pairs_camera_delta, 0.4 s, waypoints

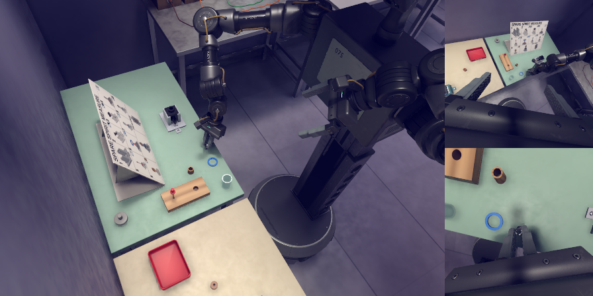R -66 -18 1363, -24 73 64, -79 -53 31, 14. L 208 -86 786, -68 20 70, 18 -88 43, 110. Base. Camera 1162, 6 -57 -82

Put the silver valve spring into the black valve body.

R: position x=-99 y=-131 z=-7 rotation rx=-1.7 ry=+14.2 rz=+20.2 grip=-4 | L: position x=+0 y=+0 z=+0 | base forward=+0 left=+0 turn_left=+0.0
